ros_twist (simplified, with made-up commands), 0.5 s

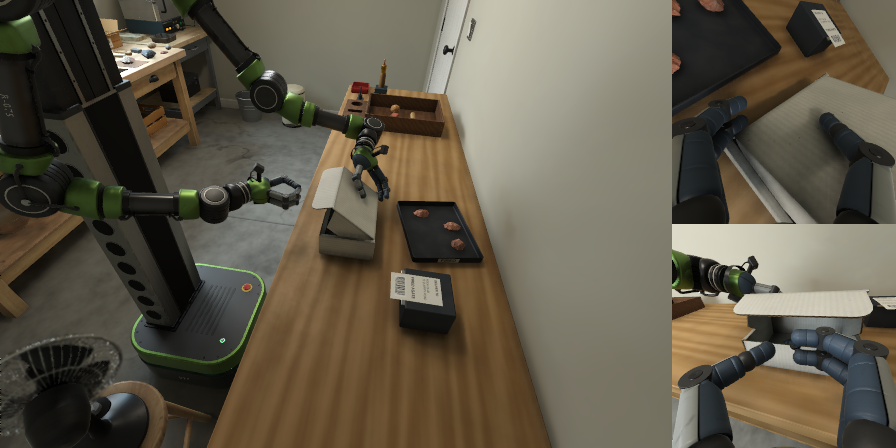R 459 3 948, 95 29 -7, 29 -96 0, 16, tips 0 -17 129, 12 16 131, -12 16 130. L 664 73 918, 36 -73 -58, -63 -65 42, 80, tips 0 49 145, 12 -48 147, -12 -48 147. Base. Camera 651 -719 1476, -9 75 -66, 99 16 5

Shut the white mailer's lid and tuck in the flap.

right_twist: {linear: {x: 0.055, y: 0.123, z: 0.016}, angular: {x: -0.04, y: 0.10, z: 0.14}}
right_gripper: {position: 0.016}
right_thumb: {thumb_x: 0.000, thumb_y: 0.000, thumb_z: 0.000}
right_index: {index_x: 0.000, index_y: 0.000, index_z: 0.000}
right_middle: {middle_x: 0.000, middle_y: 0.000, middle_z: 0.000}
left_twist: {linear: {x: 0.000, y: 0.000, z: 0.000}, angular: {x: 0.00, y: 0.00, z: 0.00}}
left_gripper: {position: 0.080}
left_thumb: {thumb_x: 0.000, thumb_y: 0.000, thumb_z: 0.000}
left_index: {index_x: 0.000, index_y: 0.000, index_z: 0.000}
left_middle: {middle_x: 0.000, middle_y: 0.000, middle_z: 0.000}
cmd_vel: {linear: {x: 0.000, y: 0.000}, angular: {z: 0.000}}
